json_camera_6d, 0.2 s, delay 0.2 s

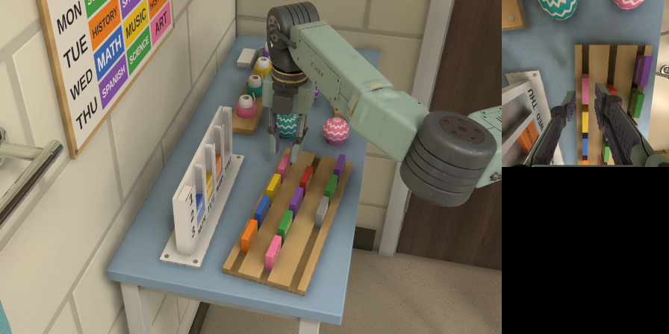R 65 -39 1141, -1 78 62, 94 22 -26, 29. Base. Camera 757, 1 -78 -62
{"arm": {"position": [0.065, -0.039, 1.141], "rotation": [0.339, -0.581, 0.740, 0.941, 0.221, -0.257], "gripper": 0.029}, "base": [0.000, 0.000, 0.000]}

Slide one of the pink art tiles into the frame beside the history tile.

{"arm": {"position": [0.065, -0.030, 1.149], "rotation": [0.339, -0.582, 0.739, 0.941, 0.220, -0.257], "gripper": 0.029}, "base": [0.000, 0.000, 0.000]}
